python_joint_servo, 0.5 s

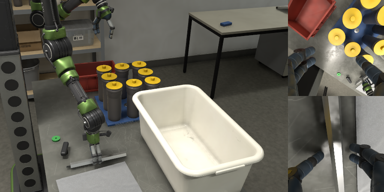R joints 67 1 52 10 -78 18, 199 -477 23, 0 -23 -97, 1 -97 23, 49, tips 0 -32 144, 12 34 146, -12 33 146. L joints -26 -7 132 18 -92 156, 381 42 432, -2 3 -100, 56 -83 -4, 79, tips 0 49 145, 12 -48 146, -12 -48 147. Torso joints 844. Base. Camera -24 -1627 1038, 32 80 -50, 94 -35 4
right.servo_j([1.165, 0.025, 0.902, 0.179, -1.368, 0.316])
right.gripper.move(0.049)
right.move_thumb(0.000, -0.032, 0.144)
right.move_index(0.012, 0.034, 0.146)
right.move_middle(-0.012, 0.033, 0.146)
left.servo_j([-0.451, -0.118, 2.312, 0.307, -1.599, 2.723])
left.gripper.move(0.079)
left.move_thumb(0.000, 0.049, 0.145)
left.move_index(0.012, -0.048, 0.146)
left.move_middle(-0.012, -0.048, 0.147)
torso.move(0.844)
base.move(0.000, 0.000, 0.000)

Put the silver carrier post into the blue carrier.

right.servo_j([1.165, 0.031, 0.880, 0.178, -1.346, 0.313])
right.gripper.move(0.038)
right.move_thumb(0.000, -0.026, 0.146)
right.move_index(0.012, 0.028, 0.147)
right.move_middle(-0.012, 0.029, 0.147)
left.servo_j([-0.450, -0.118, 2.313, 0.308, -1.601, 2.723])
left.gripper.move(0.080)
left.move_middle(-0.012, -0.047, 0.146)
